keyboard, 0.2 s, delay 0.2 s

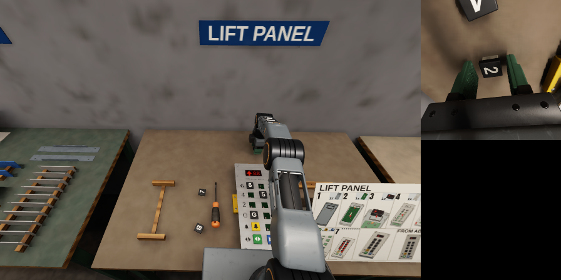R 244 731 650, 1 100 0, 1 0 -100, 46. Base. Camera 758, 0 72 70, 100 0 0

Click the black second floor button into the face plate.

> x39
